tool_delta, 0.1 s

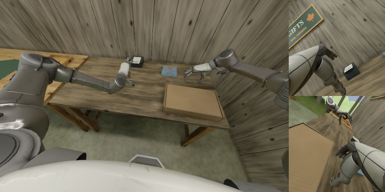R 363 500 541, -5 100 1, -94 -5 33, 81, tips 11 2 133, 25 100 135, 7 100 135, -12 100 132. L -111 469 644, 12 65 75, -10 76 -64, 104, tips 9 10 133, 25 -113 135, 7 -113 135, -11 -43 71. Base. Head 9 52. Camera 627, 0 79 62, 100 0 0

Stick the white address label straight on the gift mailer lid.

R500500500500500500500t500500500i500500500m500500500r500500500 L500500500500500500500t500499500i500500500m500501500r500500500 B500500500
